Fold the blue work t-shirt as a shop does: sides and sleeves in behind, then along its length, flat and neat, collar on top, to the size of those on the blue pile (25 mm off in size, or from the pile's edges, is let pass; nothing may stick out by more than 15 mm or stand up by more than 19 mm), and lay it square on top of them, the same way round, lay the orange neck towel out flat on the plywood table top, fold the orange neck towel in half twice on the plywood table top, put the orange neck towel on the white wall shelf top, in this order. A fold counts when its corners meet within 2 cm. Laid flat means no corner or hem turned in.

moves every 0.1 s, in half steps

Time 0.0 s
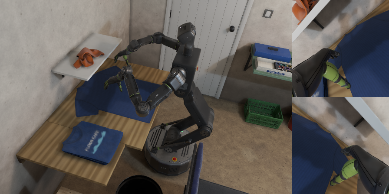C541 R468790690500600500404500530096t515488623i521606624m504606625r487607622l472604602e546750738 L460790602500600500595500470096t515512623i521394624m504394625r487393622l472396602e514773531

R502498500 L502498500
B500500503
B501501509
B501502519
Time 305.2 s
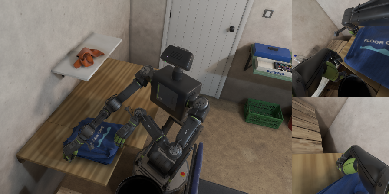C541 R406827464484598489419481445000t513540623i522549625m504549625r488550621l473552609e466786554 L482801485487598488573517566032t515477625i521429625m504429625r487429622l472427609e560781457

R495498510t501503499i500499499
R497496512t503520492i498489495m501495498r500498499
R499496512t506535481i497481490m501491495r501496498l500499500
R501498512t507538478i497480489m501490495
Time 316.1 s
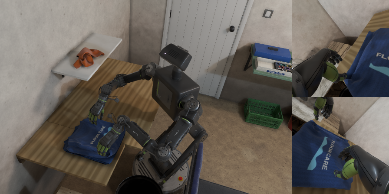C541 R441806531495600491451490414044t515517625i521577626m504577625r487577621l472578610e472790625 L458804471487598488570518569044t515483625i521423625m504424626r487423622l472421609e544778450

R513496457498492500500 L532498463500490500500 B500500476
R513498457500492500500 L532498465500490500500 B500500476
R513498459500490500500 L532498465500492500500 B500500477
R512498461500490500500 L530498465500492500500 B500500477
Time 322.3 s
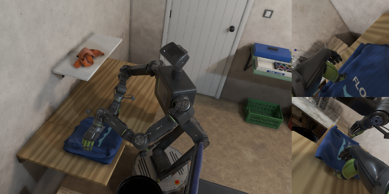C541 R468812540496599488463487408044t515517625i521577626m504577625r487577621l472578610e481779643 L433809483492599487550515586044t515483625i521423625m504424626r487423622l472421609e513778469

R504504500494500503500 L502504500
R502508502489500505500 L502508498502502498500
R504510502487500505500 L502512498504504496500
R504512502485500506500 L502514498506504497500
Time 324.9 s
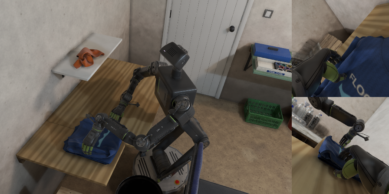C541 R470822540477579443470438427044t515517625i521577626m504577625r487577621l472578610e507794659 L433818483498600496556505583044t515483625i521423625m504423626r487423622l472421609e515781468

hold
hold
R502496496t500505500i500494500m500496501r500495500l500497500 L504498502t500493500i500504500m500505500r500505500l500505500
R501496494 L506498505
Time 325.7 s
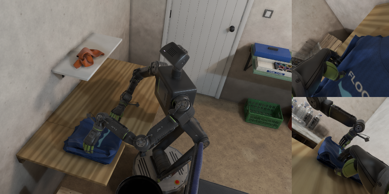C541 R470821539477579443470438427027t515525625i521566626m504568626r487568621l472572610e507794658 L434818484497600496556505583027t515474625i521431625m504432626r487432622l472430609e515781468

R500494496t500505500i500493500m500494500r500495500l500496500 L506498505t500495500i500504500m500506500r500505500l500505500
R501494494t500505500i500493500m500494500r500495500l500495500 L506498505t500495500i500504500m500506500r500505500l500505500
R501494494t500505500i500493500m500494500r500495500l500494500 L506498505t500495500i500504501m500506500r500505500l501505500
R498494496t500505500i500493500m500494500r500495500l500494500 L506498505t500495499i500504500m500506499r500505500l501505500
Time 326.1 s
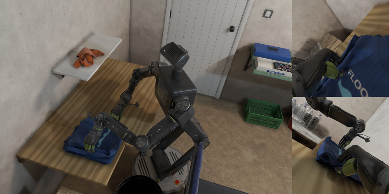C541 R469820538477579443470438427013t515531625i521558626m504561626r487562622l472566610e506794657 L434818486497600496556505583016t515469625i521435626m504439626r487438622l472436609e515782468

R498494496t500505500i500493500m500494500r500495500l500494500 L506498505t500495500i500505500m500506500r500505500l500505500
R501494494t500505499i500492499m500494499r500495500l500494500 L506498505t500495500i500507500m500506500r500505500l500505500
R501494494t500506499i500492498m500494499r500495500l500494500 L506498505m500506500r500505500l500505500
Rt500506500m500494500r500495500l500494499 L506500505t499494500i500506500m500507499r500505500l500505500
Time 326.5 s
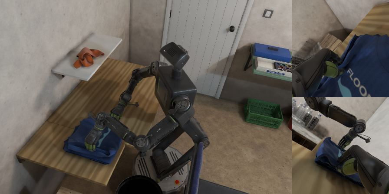C541 R469819537477579443471438427003t515535625i522552626m504554625r487556622l472559610e505795656 L435818487497600496556505583006t516464625i521442626m504445626r487444622l472443609e515782468

R502496496m500495500r500495500l500494499 L506500503t499494499i500507499m500507499r500505500l500505500
R502498498t500501500m500494500r500495500l500494500 Lt500493499i500507499m500507499r500505500l500505500
Rt501506498i499497499m500498499r500493500l500493500 Lt500492499i500508499m500507499r500506500l500505500
Rt503523492i498489496m500494497 L502498500t500496499m500503498r500506500l500505500
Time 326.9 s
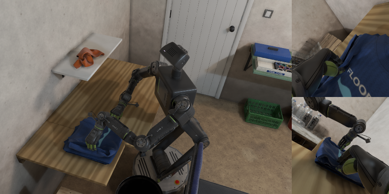C541 R469819537477579443471438427002t514534625i522551626m504551626r487549622l472551609e505795656 L435819487497600496556505583002t515464626i521445627m503448627r487450622l472449609e515782468

Rt505539482i497480491m501490494 Li500508498
Rt508548472i496474486m501486492 Lt501477492i499513495m501509496
Lt504460482i498520491m502514494
Rm500486492 Lt506450470i497526486m502517491
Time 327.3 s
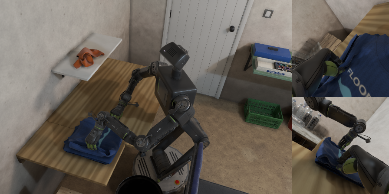C541 R469819537477579443471438427000t514537625i522550626m505552626r487548622l472549609e505795656 L435818487498600496556505583000t515463626i521447626m502450627r487452622l472451609e515782468

hold
Rt507547472i496474486m500485492 Lt507451470i498528485
hold
hold
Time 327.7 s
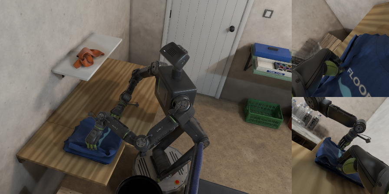C541 R469819537477579443471438427000t514537625i522551626m503552626r487548622l472549609e505795656 L435818487498600496556505583000t516462625i521446626m504449627r487453622l472451609e515782468

Rt508548471i496473485m502484491
hold
hold
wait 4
R502496496 L502496496
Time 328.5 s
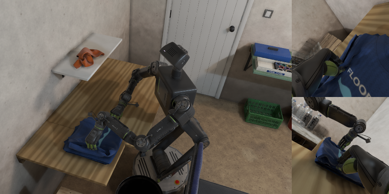C541 R469819537477579443471438427000t514537625i522551626m505552626r487548622l472549609e505795656 L435818487498600496556505583000t516462625i521446626m504449627r487453622l472451609e515782468

R503492494 L503494494500500502500
R505490492 L503490492
R505488492 L505488490498500502500
R505488492 L505486489
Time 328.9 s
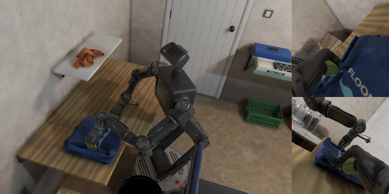C541 R469818536477579443471438427000t514537625i522551626m505552626r487548622l472549609e504795655 L436817486497600495556506583000t516462625i521446626m504449627r487453622l472451609e516782467

R505488492 L503486488498500502500
R505488490 L503486490
R503488490 L505486490498500502500
R503490492 L505488492
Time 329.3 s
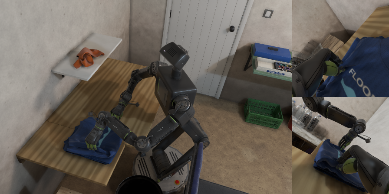C541 R469815534477579443471438427000t514537625i522551626m505552626r487548622l472549609e503795654 L436814484496600494556508583000t516462625i521446626m504449627r487453622l472451609e516781466

R505492494 L503492494
hold
R502496500 L502496498500498502500
hold
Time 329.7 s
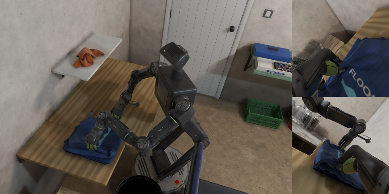C541 R470815533477579443471438427000t514537625i522551626m505552626r487548622l472549609e503796653 L436814483495600493555508583000t516462625i521446626m504449627r487453622l472451609e516781465

hold
hold
R504498496 L504498496
R509498495502500500500 L507498495
R511498493 L511498491498500500500
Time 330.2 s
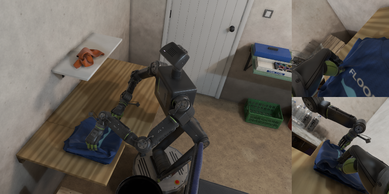C541 R471815533477579443471439426000t514537625i522551626m505552626r487548622l472549609e503796653 L437814482495600493555509583000t516462625i521446626m504449627r487453622l472451609e517781465

R513496491502500500500 L513496489
R515496490502500498500 L515496488
R517498490504500498500 L515496488498502502500
R517496490504498498500 L515496488
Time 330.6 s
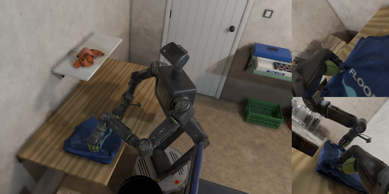C541 R473814531478581445470441425000t514537625i522551626m505552626r487548622l472549609e503798651 L440813480494599491556511582000t516462625i521446627m504449627r487453622l472451609e519781462

R517496490e489500491 L515496488e510496483
R515498490502500498500 L515498488
R515498490504500498500 L515496488498500502500
R515496490 L515496488
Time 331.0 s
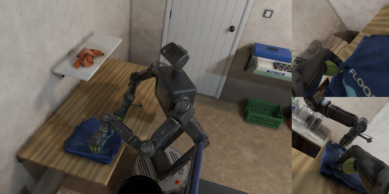C541 R476814529479582447470443424000t514537625i522551626m505552626r487548622l472549609e501798649 L443813477493599490556512582000t516462625i521446627m504449627r487453622l472451609e522781459

R515496492502500500500 L513498489
R513498493 L511498493
R509498495502500498500 L509498495
L506496497498500500500
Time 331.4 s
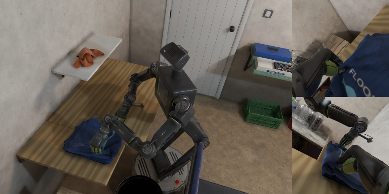C541 R478814527480583448470444423000t514537625i522551626m505552626r487548622l472549609e501800647 L444813475493599490556512582000t516462625i521446627m504449627r487453622l472451609e523781457

R502496500500500500500
hold
R502498500
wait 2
R506498499 L504498498
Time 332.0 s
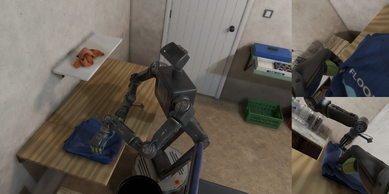C541 R478814527480583448470444423000t514537625i522551626m505552626r487548622l472549609e501800647 L444813475494599489556512582000t516462625i521446627m504449627r487453622l472451609e523781457

R508498497502500500500 L508498499
R513498495504500498500 L515500496
R517498494504500498500 L517500494500500502500
R519500494504500498500 L519498494
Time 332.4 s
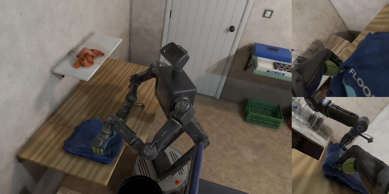C541 R481814526480584450469446422000t514537625i522551626m505552626r487548622l472549609e501801645 L447813474493599489556513582000t516462625i521446627m504449627r487453622l472451609e525782455

R521500494504500498500 L519498494498498502500
R521498494504502498500 L521498494
R519498494504502498500 L521498494
R521500492504500498500 L519498494
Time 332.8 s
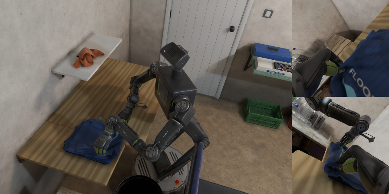C541 R485814525481586453468449420000t514537625i522551626m505552626r487548622l472549609e502803642 L451813473492599488555514582000t516462625i521446627m504449627r487453622l472451609e528783453

R521500492504500498500 L519500494500500502500
R519500494506500499500 L519500494498500502500
R517498494 L519498496
R513498495502500498500 L514498498
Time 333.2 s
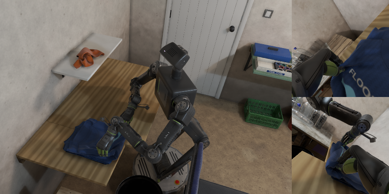C541 R488815523482588456467452419000t514537625i522551626m505552626r487548622l472549609e502805639 L455813472492599487555515582000t516462625i521446627m504449627r487453622l472451609e531783451

R510500497502500498500 L510498497
hold
R504498500
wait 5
L500498502
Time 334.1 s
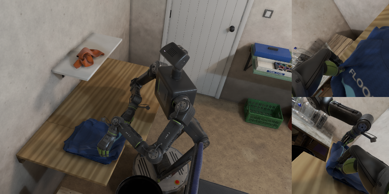C541 R489815523482588456467453418000t514537625i522551626m505552626r487548622l472549609e502806638 L455813471492599487555515582000t516462625i521446627m504449627r487453622l472451609e532783450

hold
hold
hold
R502500502t507543476i497477488m500487493r500501500l500502501
R504502504t503522490i499495497m500499497r500508500l498509501
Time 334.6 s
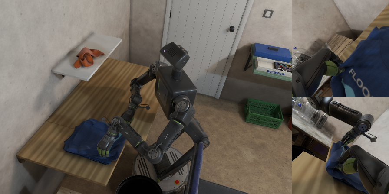C541 R489815523482588456467453418000t514537625i522551626m503552626r487548622l472549609e502806638 L455813471492599487555515582000t516462625i521446627m504449627r487453622l472451609e532784450

R504504504t502496498i500512500m501513500r500518500l499517501
R504504504t501485500i500518500m502517500r500518500l500518500
R504504504t501481500i499518498m502517499r501511499
R504504504t500485501i499512499m501509499r501508499l501507499
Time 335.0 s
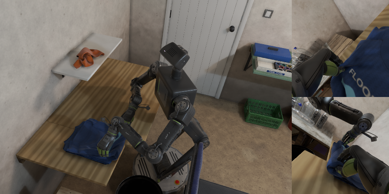C541 R490816524482588456467453418025t515527624i521567626m504568626r487566622l472568610e503806639 L455813471492599487555515582000t516462625i521446627m504449627r487453622l472451609e532784450

R502502504t500495500i500504499m500503499l501505499
R502502504t500500501i500499500m500499500r500504500
R504504504t500502500l500502500
R504504504i500499501
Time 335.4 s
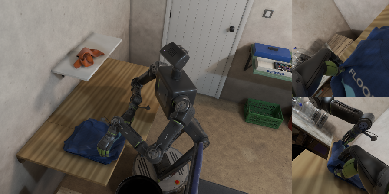C541 R490817525482588456467453418033t515522625i521570625m504571625r488571621l473573609e504806640 L455813471492599487555515582000t516462625i521446627m504449627r487453622l472451609e532784450

hold
hold
R502498502
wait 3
R503494508502500500500
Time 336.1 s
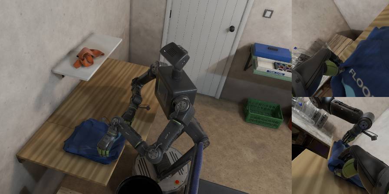C541 R490818525482588456467453418032t515523624i521570626m504570625r488571621l472573609e504806641 L455813471492599487555515582000t516462625i521446627m504449627r487453622l472451609e532784450

R504490515
R506486521502500498500
R505484525504500498500
R501482524504500498500
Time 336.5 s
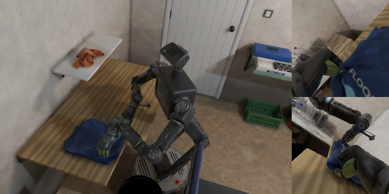C541 R491815529483589458467455417032t515523624i521570626m504570625r488571621l472573609e504803644 L455813471492599487555515582000t516462625i521446627m504449627r487453622l472451609e532784450

R495480524506502499500
R485476523506504497500
R473474523508504497500
R461474526508504497500
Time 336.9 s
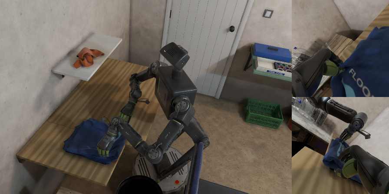C541 R488811534484592463464460416032t515523624i521570626m504570625r488571621l472573609e499799646 L455813471492599487555515582000t516462625i521446627m504449627r487453622l472451609e532784450

R453474527509504495500
R447476526509506495500
R445478524510506497500
R447486520508506497500
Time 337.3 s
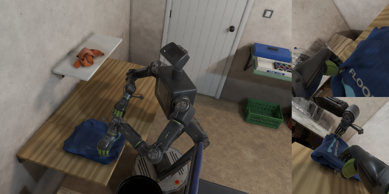C541 R477806540486594470460467415032t515523624i521570626m504570625r488571621l472573609e493790650 L455813471492599487555515582000t516462625i521446627m504449627r487453622l472451609e532784450

R448490516508506497500
R448492512506504497500
R447492508506504497500e478474498
R445494504506506497500e477478491
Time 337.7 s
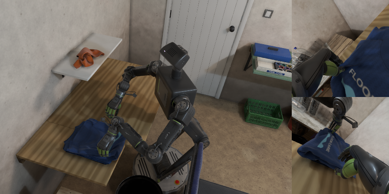C541 R465805543488596476456473415032t515523624i521570626m504570625r488571621l472573609e489785650 L455813471492599487555515582000t516462625i521446627m504449627r487453622l472451609e532783450

R445496502506506497500
R446496498506506497500
R444496496506506497500
R444496496506506497500
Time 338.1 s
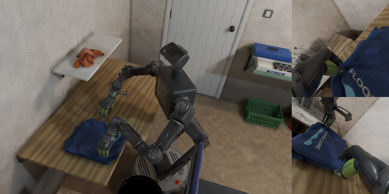C541 R452805543490598481451478415032t515523624i521570626m504570625r488571621l472573609e484782646 L455813471492599487555515582000t516462625i521446627m504449627r487453622l472451609e532784450

R446496496506506499500
R446498496506504499500
R446500496504504498500
R450502495502504498500
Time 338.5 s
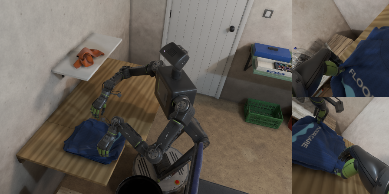C541 R440805543491599486448483416032t515523624i521570626m504570625r488571621l472573609e480780641 L455813471492599487555515582000t516462625i521446627m504449627r487453622l472451609e532784450

R453504493502504498500
R458508493
R464508494502502500500
R470508495502504500500
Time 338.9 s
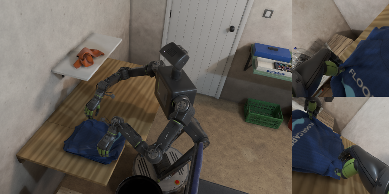C541 R430807541492599487446485417032t515523624i521570626m504570625r488571621l472573609e477779636 L455813471492599487555515582000t516462625i521446627m504449627r487453622l472451609e532784450

R474506495
R480504496502502500500
R484502496
hold
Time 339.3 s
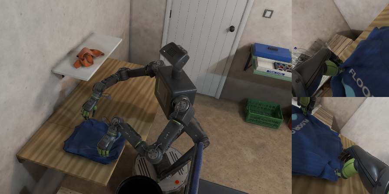C541 R425808540492599489445486418032t515523624i521570626m504570625r488571621l472573609e476779633 L455813471492599487555515582000t516462625i521446627m504449627r487453622l472451609e532784450

hold
R502498502
hold
hold
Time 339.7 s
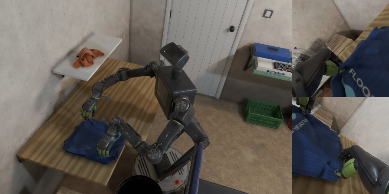C541 R425808540492599489445486418032t515523624i521570626m504570625r488571621l472573609e476779633 L455813471492599487555515582000t516462625i521446627m504449627r487453622l472451609e532784450

R500502500
R498508500502500498500
R498514502504500496500
R496514502506502497500
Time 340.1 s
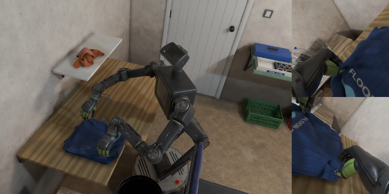C541 R424810540494599490444488418032t515523624i521570626m504570625r488571621l472573609e476779632 L455813471492599487555515582000t516462625i521446627m504449627r487453622l472451609e532784450

R496516502507502495500
R496514502507502495500
R496510502509502495500
R496504502508502497500
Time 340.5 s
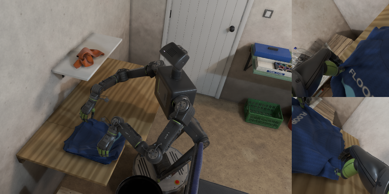C541 R423814541498600496443495418032t515523624i521570626m504570625r488571621l472573609e474779629 L455813471492599487555515582000t516462625i521446627m504449627r487453622l472451609e532784450

R498502500506500497500
R498502500507500495500
R500502500509502495500
R500500500509502495500
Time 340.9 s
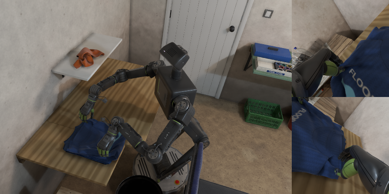C541 R422815541501600502442502418032t515523624i521570626m504570625r488571621l472573609e473778626 L455813471492599487555515582000t516462625i521446627m504449627r487453622l472451609e532784450

R500500500507500495500
R500498500504500496500
R500498500504502496500
R500498500504502498500
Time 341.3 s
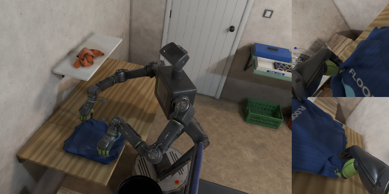C541 R422815541505600506442507419032t515523624i521570626m504570625r488571621l472573609e472777623 L455813471492599487555515582000t516462625i521446627m504449627r487453622l472451609e532784450

hold
hold
hold
R504500502
R504504504500500498500
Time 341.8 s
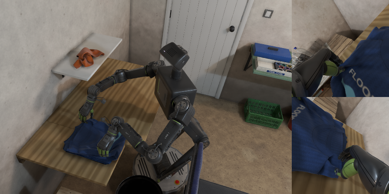C541 R422815541505600507442508419032t515523624i521570626m504570625r488571621l472573609e472777623 L455813471492599487555515582000t516462625i521446627m504449627r487453622l472451609e532784450

R504508504502500498500
R504510504
R504510504
R504506504500500498500
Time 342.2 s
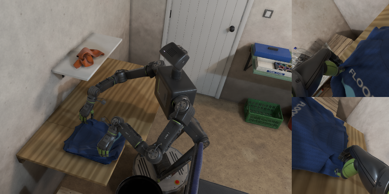C541 R422818542506600508442510419032t515523624i521570626m504570625r488571621l472573609e472777623 L455813471492599487555515582000t516462625i521446627m504449627r487453622l472451609e532784450

R504502502
hold
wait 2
R502500500
R502502500
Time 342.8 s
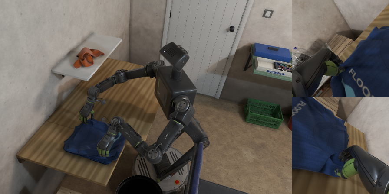C541 R422819542507599508442510419032t515523624i521570626m504570625r488571621l472573609e472778623 L455813471492599487555515582000t516462625i521446627m504449627r487453622l472451609e532784450

R502502502
R502502502
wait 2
R502498500
hold
Rt500504500i500494500m500496500r500496500l500495500
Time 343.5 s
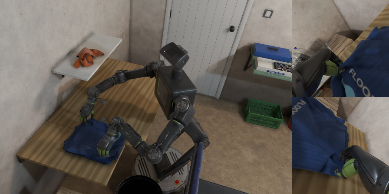C541 R422819542507599508442510419032t515523624i521570626m504570625r488571621l472573609e472778623 L455813471492599487555515582000t516462625i521446627m504449627r487453622l472451609e532784450

R504498502
R506498505t500504500i500494499m500496500r500496500l500495500
R505498507t500504500i500494499m500496500r500496500l500495500
Ri500495500m500496500r500496500l500495500
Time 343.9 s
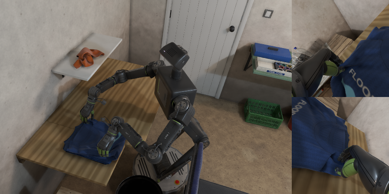C541 R423819543507599508442510419021t515528624i521563625m504565625r488566621l472567609e473778624 L455813471492599487555515582000t516462625i521446627m504449627r487453622l472451609e532784450

R504498504t500503500m500496500r500496500l500495500
R505498507t500503500i500496500m500496500r500496500l500495500
R505498507t500504500i500495500m500496500r500496500l500495500
R506498505t500504500i500495500m500496500r500496500l500495500
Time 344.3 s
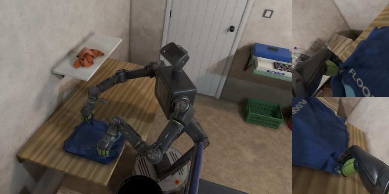C541 R424820544507599508442510419012t515532624i521558625m504560625r488561621l473560609e473778625 L455813471492599487555515582000t516462625i521446627m504449627r487453622l472451609e532784450

R506496505t500504500i500495500m500495500r500496500l500495500
R506496505t499504500i500495500m500495500r500496500l500494500
R506498505t499504500i500495500m500495500r500496500l500494500
R506500505t500504500i500494499m500495500r500495500l500494500
